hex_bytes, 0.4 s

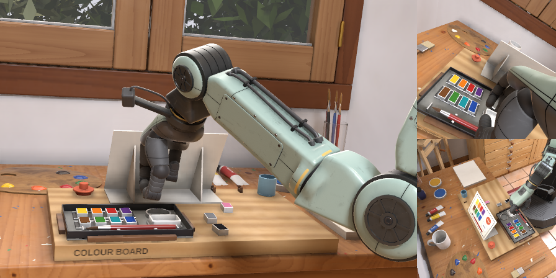R -76 305 984, -12 99 -4, -23 2 97, 7, tips 23 38 129, 24 76 131, 8 52 89, -14 49 79. Base. Camera 397, 2 20 98, 100 -9 0

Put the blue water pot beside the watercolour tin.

7A28597DC7D27FF7F5F1F800800800800800800800800800800800800800800800
